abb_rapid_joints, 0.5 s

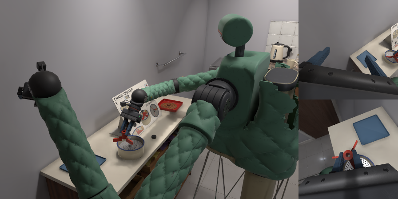R joints 67 16 -82 119 -117 63 12, 525 273 175, 2 63 -78, 100 -3 0, 27. L joints 2 59 49 118 -92 88 -33, 568 670 497, 80 -31 -51, -53 -78 -35, 110. Torso joints 722. Camera -222 1087 834, 53 -75 -39, -81 -58 0
T_ROB_R: MoveAbsJ [66.9,15.7,-81.5,119.0,-117.2,63.5,11.9], vmax, fine, tool0;
T_ROB_R: g_MoveTo 26.6;
T_ROB_L: MoveAbsJ [2.1,59.1,48.8,117.6,-91.7,87.6,-32.9], vmax, fine, tool0;
T_ROB_L: g_MoveTo 110.0;
Set_torso [722.1];

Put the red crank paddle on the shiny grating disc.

T_ROB_R: MoveAbsJ [66.4,23.2,-80.7,123.3,-117.5,62.9,13.2], vmax, fine, tool0;
T_ROB_R: g_MoveTo 13.7;
T_ROB_L: MoveAbsJ [2.1,59.1,48.9,117.4,-91.7,87.6,-33.1], vmax, fine, tool0;
